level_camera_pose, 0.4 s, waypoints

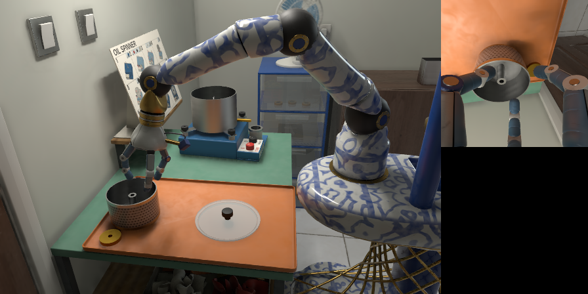R -210 455 756, -21 97 -11, -64 -22 -73, 63, tips 0 -39 146, 35 20 147, -34 20 147. Base. Camera 594, -2 44 90, 100 4 0
R447614439479597489436478427063t500500500i500500500m500500500 B500500500

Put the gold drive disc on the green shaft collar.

R448614439 B500531500
